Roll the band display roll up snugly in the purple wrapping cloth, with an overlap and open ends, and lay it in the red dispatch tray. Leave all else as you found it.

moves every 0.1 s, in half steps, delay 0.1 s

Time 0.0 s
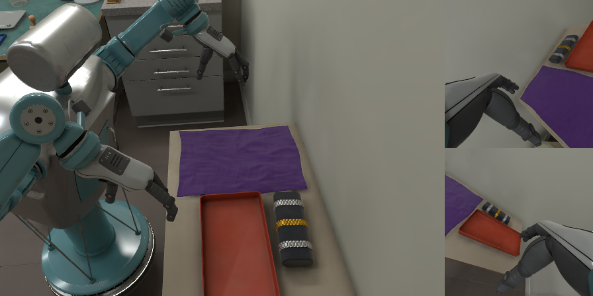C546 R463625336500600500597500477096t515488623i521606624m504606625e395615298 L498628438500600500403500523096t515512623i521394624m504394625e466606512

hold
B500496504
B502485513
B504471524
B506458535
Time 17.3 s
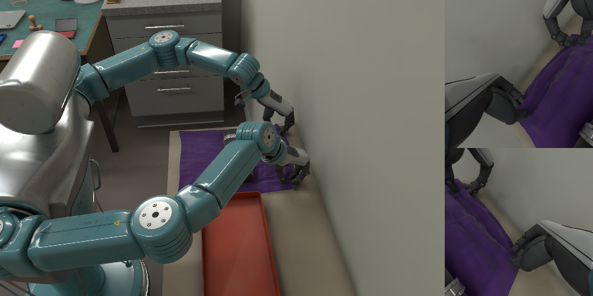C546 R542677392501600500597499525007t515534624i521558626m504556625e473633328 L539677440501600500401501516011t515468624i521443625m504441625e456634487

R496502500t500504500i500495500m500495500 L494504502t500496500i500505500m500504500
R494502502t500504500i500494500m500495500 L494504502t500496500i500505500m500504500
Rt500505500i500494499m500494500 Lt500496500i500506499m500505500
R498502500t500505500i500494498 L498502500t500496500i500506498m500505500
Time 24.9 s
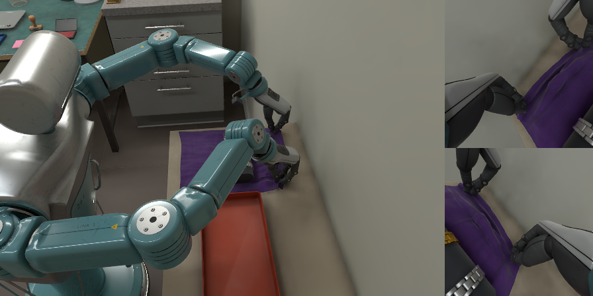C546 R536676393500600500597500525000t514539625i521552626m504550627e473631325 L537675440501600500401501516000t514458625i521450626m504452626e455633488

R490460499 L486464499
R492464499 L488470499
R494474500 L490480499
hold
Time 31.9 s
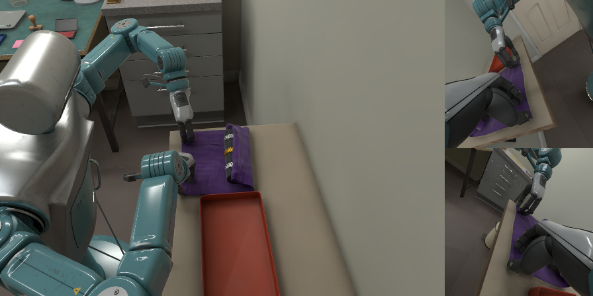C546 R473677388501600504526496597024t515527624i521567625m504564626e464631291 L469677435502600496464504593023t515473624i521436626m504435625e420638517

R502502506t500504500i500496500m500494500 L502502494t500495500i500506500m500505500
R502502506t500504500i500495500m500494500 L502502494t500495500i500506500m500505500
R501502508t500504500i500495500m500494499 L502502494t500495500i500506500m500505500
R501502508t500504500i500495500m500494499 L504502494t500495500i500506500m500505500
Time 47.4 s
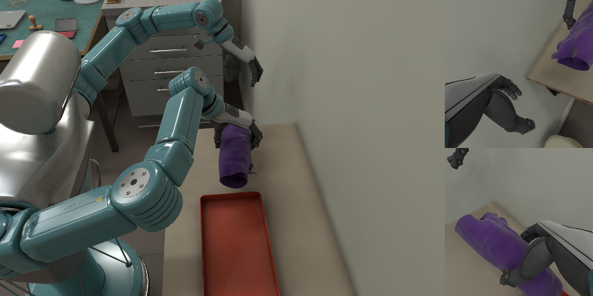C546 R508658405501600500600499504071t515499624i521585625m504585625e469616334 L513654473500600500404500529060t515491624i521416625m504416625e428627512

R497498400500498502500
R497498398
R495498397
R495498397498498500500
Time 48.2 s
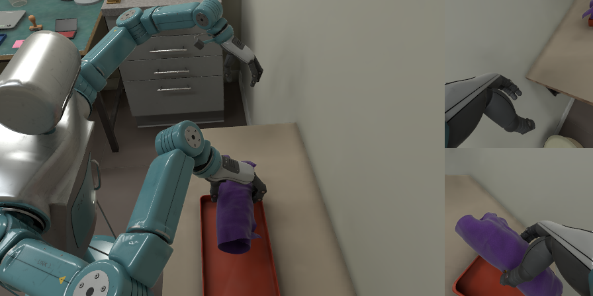C546 R506658362501600500600499507071t515499624i521585625m504585625e461620292 L513654473500600500404500529060t515491624i521416625m504416625e428627512

R496504410
R497512428
R498518446
R498516466
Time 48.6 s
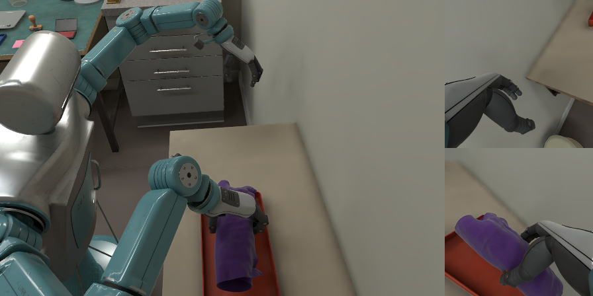C546 R506660344500600500600500508071t515499624i521585625m504585625e452625277 L513654473500600500404500529060t515491624i521416625m504416625e428627512

R499512480
R501506492
hold
hold
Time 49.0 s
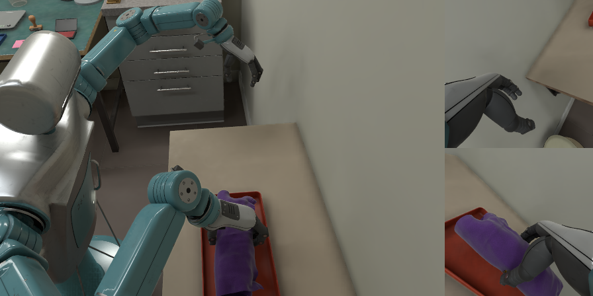C546 R506662340500600500600500508071t515499624i521585625m504585625e449628273 L513654473500600500404500529060t515491624i521416625m504416625e428627512

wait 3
R500506500
R498516502
R498530502e496506494
R498538502
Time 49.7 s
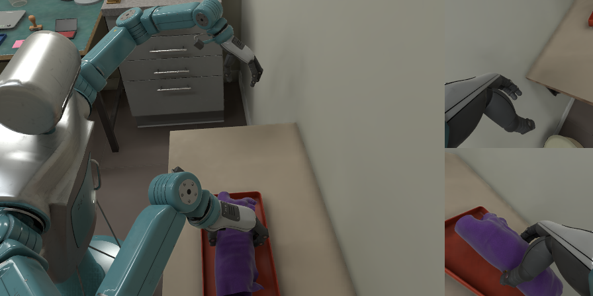C546 R506664340500600500600500508070t515499624i521585625m504585625e449628273 L513654473500600500404500529060t515491624i521416625m504416625e428627512

R498538500
R500534500
R500522500
R500512502i500482498m500491499
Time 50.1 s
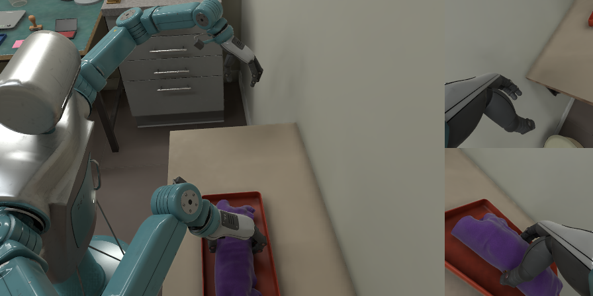C546 R505672340500600500600500507070t515499624i521585625m504585625e449631272 L513654473500600500404500529060t515491624i521416625m504416625e428626512

Rt501522501i500489500m500496500
Rt501506502i500504502m500507501
Rt501495500i500511500m500515500
Rt500492499i500514499m500515499
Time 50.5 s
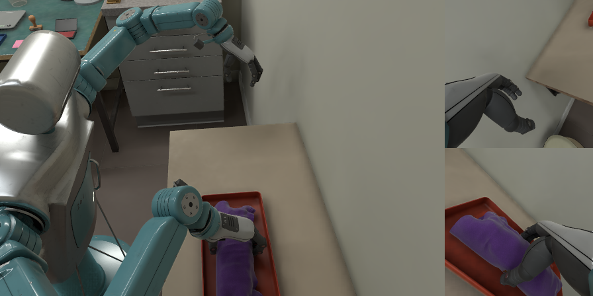C546 R505673341500600500600500507072t515500625i521587626m504587626e449632272 L513654473500600500404500529060t515491624i521416625m504416625e428626512

Rt500491499i500512498m500509499
Rt500496500i500506500
Ri500501500 L500500500
Rt500501500i500498500
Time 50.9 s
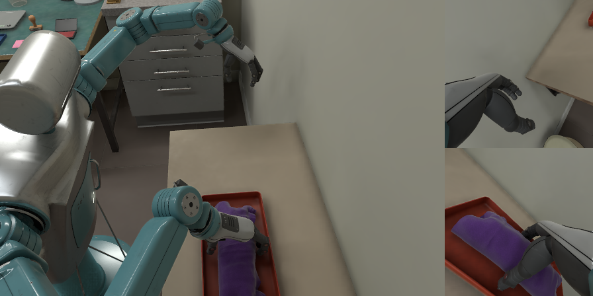C546 R505673341500600500600500507094t515492624i521602625m504601625e449632272 L513654473500600500404500529060t515491624i521416625m504416625e428626512

Rt500501500
hold
hold
hold
R500492500
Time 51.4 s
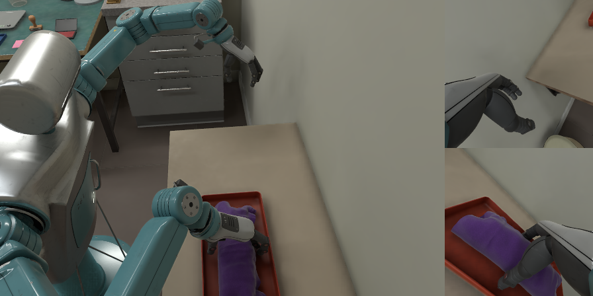C546 R505673341500600500600500507090t515493624i521596627m504601625e449632272 L513654473500600500404500529060t515491624i521416625m504416625e428626512

R500480500
R500460500
R500444500t500498499i500507498m500502500
R500428500
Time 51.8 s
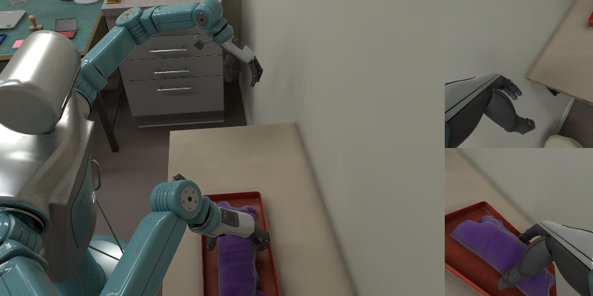C546 R505668341500600500600500508090t515493624i521596627m504601625e449630273 L513654473500600500404500529060t515491624i521416625m504416625e428626512

R498418500t500498500
R500412500
R500416500e499460514 Le500500502
R500436500e495466510
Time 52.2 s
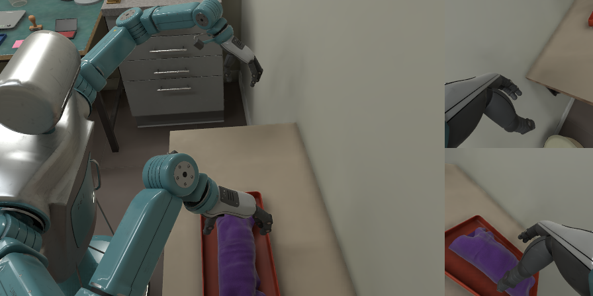C546 R505650341500600500600500507096t515491624i521601626m504602625e450623275 L513654473500600500404500529060t515491624i521416625m504416625e428626512

R500458500
R502480500
hold
hold
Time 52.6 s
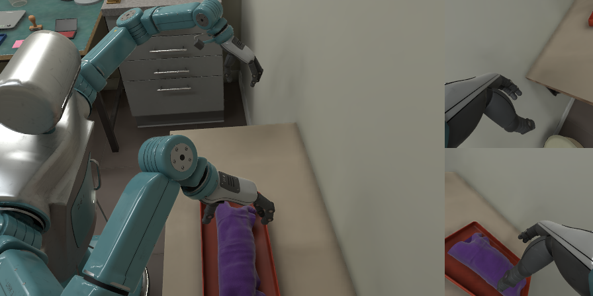C546 R505642341500600500600500508096t515491624i521601626m504602625e449618277 L513654473500600500404500529060t515491624i521416625m504416625e428627512

hold
hold
hold
hold
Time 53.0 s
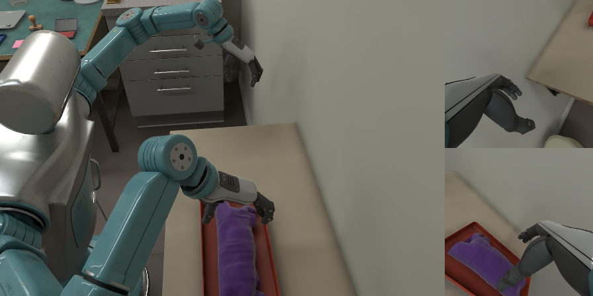C546 R505642341500600500600500507096t515491624i521601626m504602625e449618277 L513654473500600500404500529060t515491624i521416625m504416625e428627512

hold
hold
hold
hold
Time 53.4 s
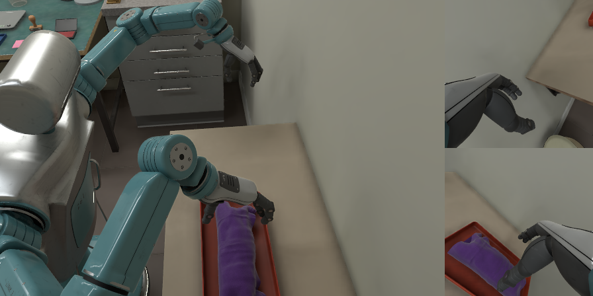C546 R505642341500600500600500507096t515491624i521601626m504602625e449618277 L513654473500600500404500529060t515491624i521416625m504416625e428627512

done
